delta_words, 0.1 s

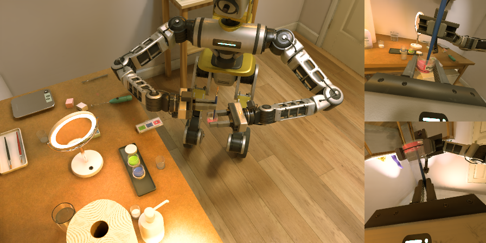R 108 767 763, 100 3 -5, 5 0 100, 7. L 108 840 760, -99 0 -12, -12 0 99, 40. Base. Camera 1706, 0 75 67, 100 0 0

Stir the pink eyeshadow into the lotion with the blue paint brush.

R left 7 away 2 tipaway 0 close 7 L right 0 close 10 B500500500
